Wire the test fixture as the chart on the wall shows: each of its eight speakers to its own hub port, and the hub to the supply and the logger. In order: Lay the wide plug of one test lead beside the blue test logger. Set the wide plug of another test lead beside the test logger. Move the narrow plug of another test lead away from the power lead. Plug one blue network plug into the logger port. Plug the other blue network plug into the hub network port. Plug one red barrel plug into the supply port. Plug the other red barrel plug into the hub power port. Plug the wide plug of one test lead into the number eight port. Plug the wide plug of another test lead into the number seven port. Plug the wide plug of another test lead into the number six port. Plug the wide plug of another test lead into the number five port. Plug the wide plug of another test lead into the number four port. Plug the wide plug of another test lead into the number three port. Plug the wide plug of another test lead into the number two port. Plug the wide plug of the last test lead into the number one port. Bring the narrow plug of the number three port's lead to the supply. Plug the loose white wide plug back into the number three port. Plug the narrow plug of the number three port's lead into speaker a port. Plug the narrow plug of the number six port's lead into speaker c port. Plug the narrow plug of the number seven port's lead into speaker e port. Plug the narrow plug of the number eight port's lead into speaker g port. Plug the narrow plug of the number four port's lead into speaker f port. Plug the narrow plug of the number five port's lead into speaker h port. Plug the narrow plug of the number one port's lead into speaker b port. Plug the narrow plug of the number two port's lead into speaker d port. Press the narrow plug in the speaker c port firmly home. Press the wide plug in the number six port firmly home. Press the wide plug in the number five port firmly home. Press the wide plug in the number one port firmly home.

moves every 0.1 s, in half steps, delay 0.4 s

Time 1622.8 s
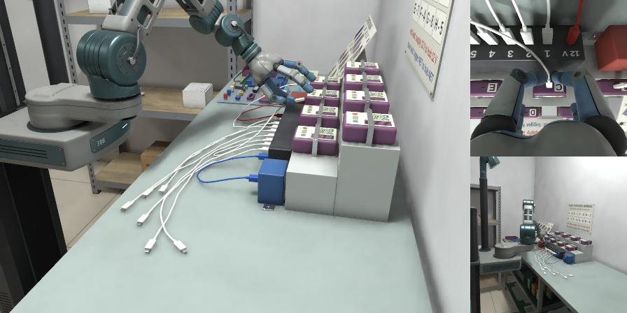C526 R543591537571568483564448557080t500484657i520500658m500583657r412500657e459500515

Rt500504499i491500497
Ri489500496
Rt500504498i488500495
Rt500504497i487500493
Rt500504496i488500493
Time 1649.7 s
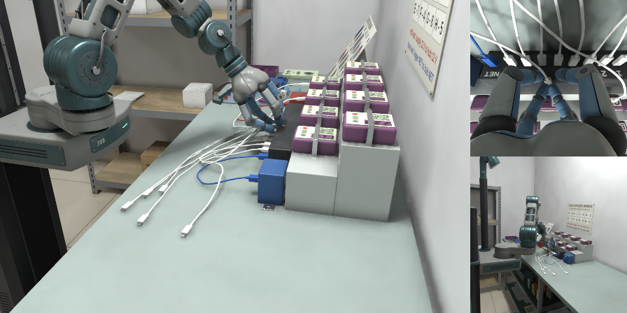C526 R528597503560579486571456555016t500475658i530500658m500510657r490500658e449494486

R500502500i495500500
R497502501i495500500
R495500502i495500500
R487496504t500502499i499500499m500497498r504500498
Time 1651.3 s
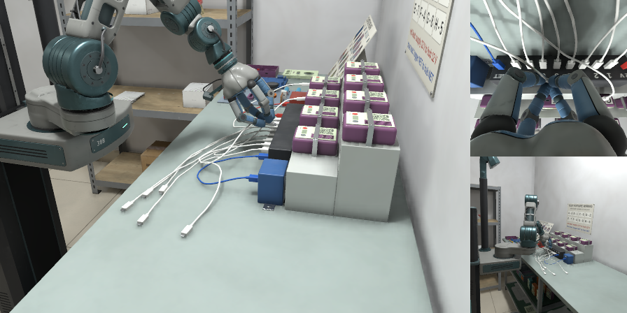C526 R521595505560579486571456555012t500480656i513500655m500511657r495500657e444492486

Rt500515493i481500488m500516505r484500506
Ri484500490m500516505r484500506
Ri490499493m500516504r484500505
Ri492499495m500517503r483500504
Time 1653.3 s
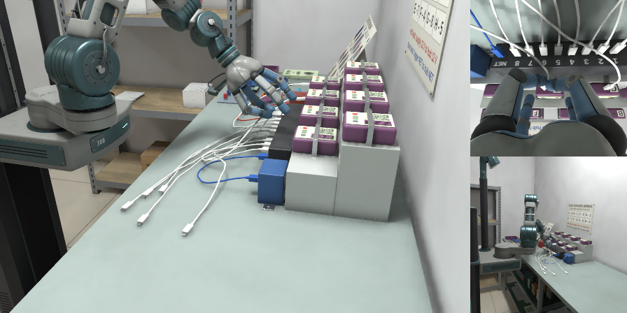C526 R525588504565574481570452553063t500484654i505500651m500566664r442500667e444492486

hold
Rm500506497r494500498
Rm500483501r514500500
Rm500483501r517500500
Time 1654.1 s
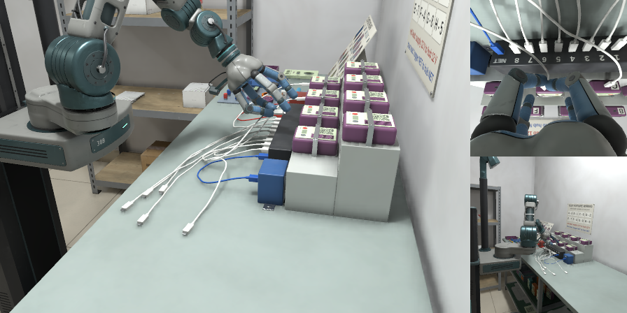C526 R526588503565573480570452553054t500484654i505500651m500557665r450500667e444492487

Rm500488497r504500498
hold
hold
hold
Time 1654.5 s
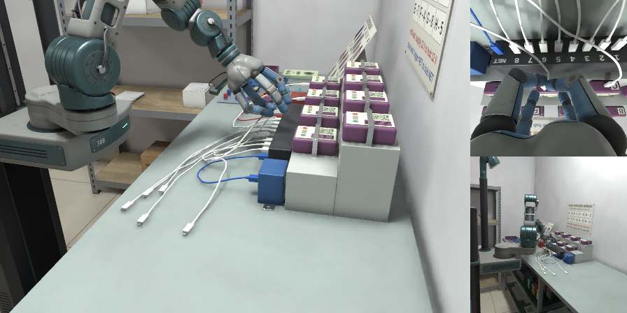C526 R526588503565573480570452553034t500484654i505500651m500537663r460500666e444492487

R500502500498496504500
R502504501497492505500
R504504500493484510500
R504506500489478512500
R505508503486476513500
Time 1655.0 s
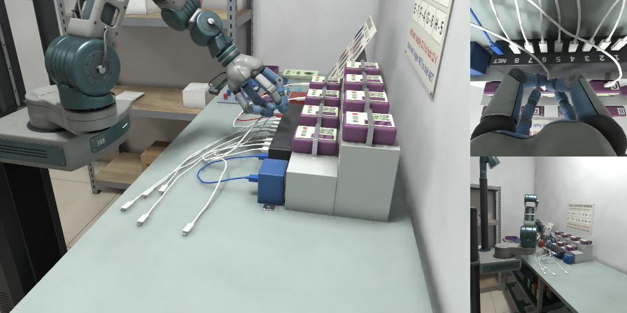C526 R526588503565573481570452553028t500484654i505500651m500531661r463500664e444492486

R505508503486478513500
R505506503490482511500
R502504501495488506500
R500502500496494503500
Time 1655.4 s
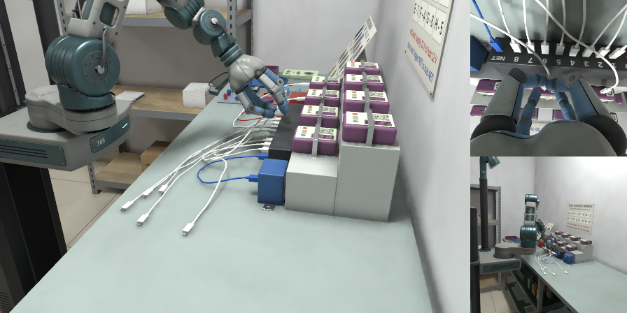C526 R526589504562577484566461565028t500484654i505500651m500531661r463500664e445491485

hold
hold
hold
Rm500495497r506500498
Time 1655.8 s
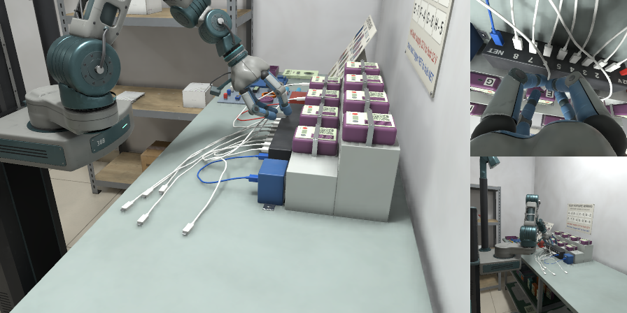C526 R527591504558580486560470574028t500484654i505500651m500531661r463500664e446491484

hold
Rm500495497r506500498
Rr505500498
Rr504500497
Rr504500498
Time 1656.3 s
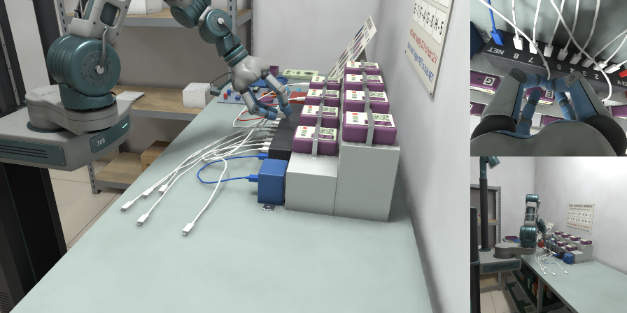C526 R527591504558580485560470574025t500484654i505500651m500528660r466500663e446491484

hold
hold
hold
R503502499499498502500
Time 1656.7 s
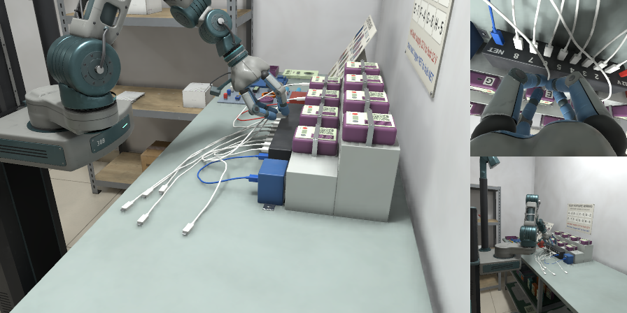C526 R527591504558580485560470574022t500484654i505500651m500525658r472500660e446491484

R505504498498498504500
R507508499496496507500
R511510501495494511500
R514512498495494511500
R514512498495494511500
R510512498494496508500
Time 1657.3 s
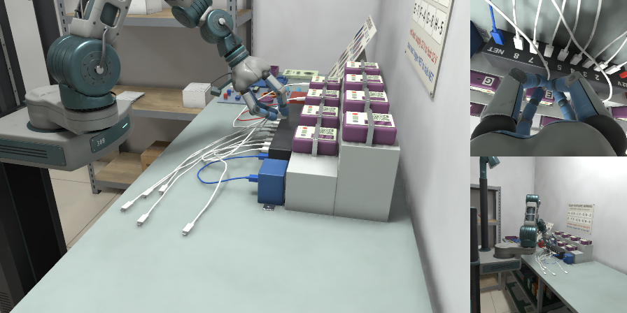C526 R528591504557581485559472575022t500484654i505500651m500525658r473500660e448492485

R506512501495498506500
R503510499
R501508498
R500506500
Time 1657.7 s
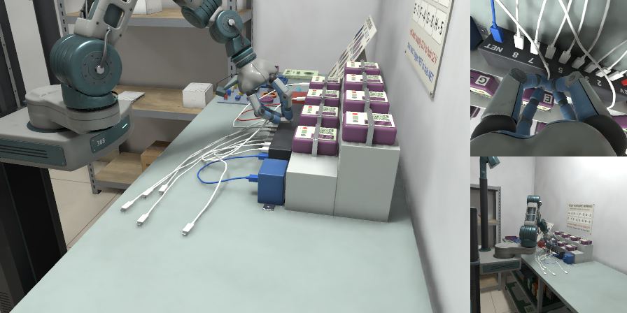C526 R530594504552584484558479579022t500484654i505500651m500525658r473500660e451493486

hold
R500502500
hold
hold
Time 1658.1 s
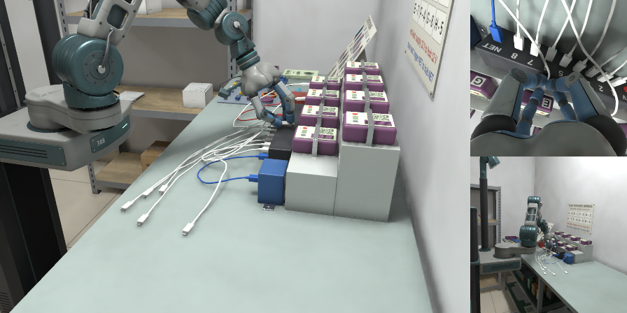C526 R531596503549585483558483580022t500484654i505500651m500525658r473500660e453494487

R500500500
Rt500497500i510500504r502500498
Rt500495500i506500500
Rt500494500i506500500
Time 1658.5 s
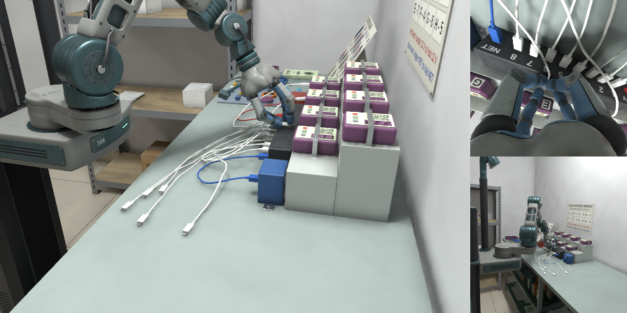C526 R531597504549585483558483580022t500484654i505500651m500525658r473500660e453494487

Rt500496501i507500500
Ri510500503
Rt500501502i509500503
Rt500504502i509500504
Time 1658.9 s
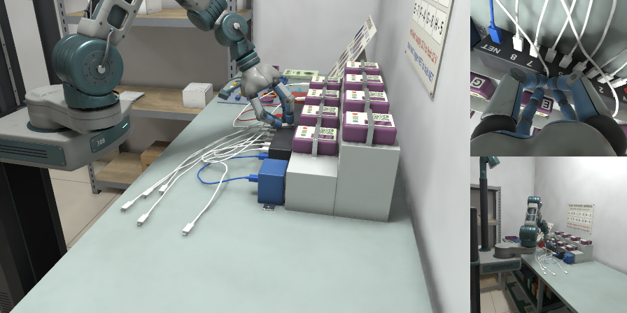C526 R531596504549585483558483580024t500482654i510500652m500525658r475500658e453494487

Rt500506501i514500505
Rt500506500i515500506
Rt500503499
Rt500498499i515500506
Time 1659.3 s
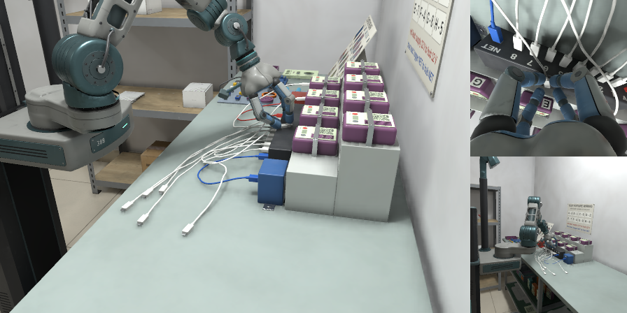C526 R531596504550585483558483580026t500480655i516500653m500525658r476500658e453494487

hold
Rt500497499
hold
Rt500499500
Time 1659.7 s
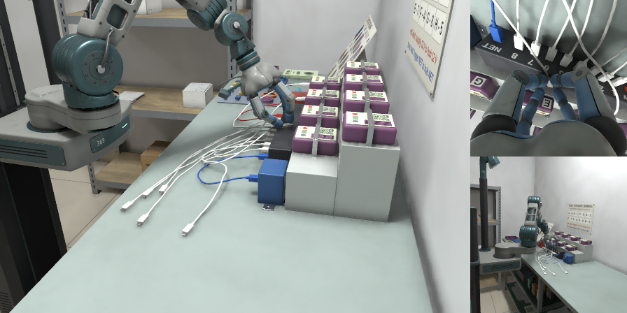C526 R531596503550585483558482580020t500486656i517500653m500525658r476500658e453494487

R499502502
R499496502
R499492502i515500505
R499490502i514500505
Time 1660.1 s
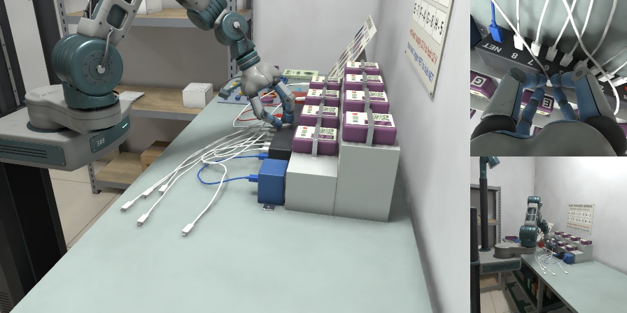C526 R531596503550585483558482580023t500483654i518500653m500525658r476500658e453494487

R500490500t500499500i505500502
R500492500t500498501i493500499
R500496500t500497502i490500499
Rt500497502i490500499
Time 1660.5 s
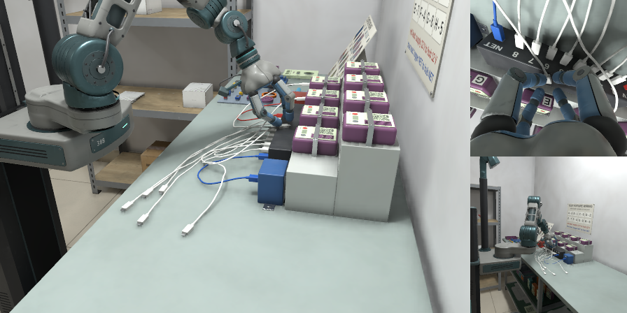C526 R531594504549585483558483580023t500482655i529500658m500525658r476500658e452494487

hold
Rt500499501
Rt500495501i505500500m500494500r507500500
hold
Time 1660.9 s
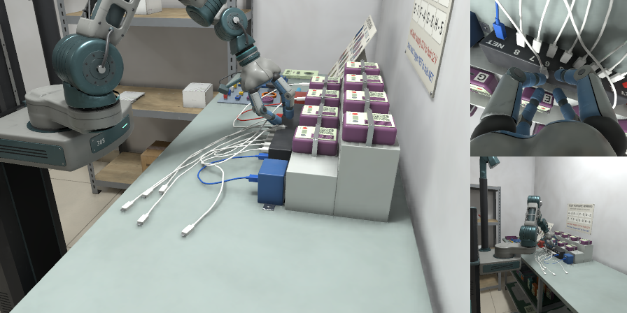C526 R531593504549585483558483580025t500480656i526500658m500525658r476500658e452493486

Rm500494500r506500500
Rm500494500r507500500
Rm500493500r507500500
Rm500494500
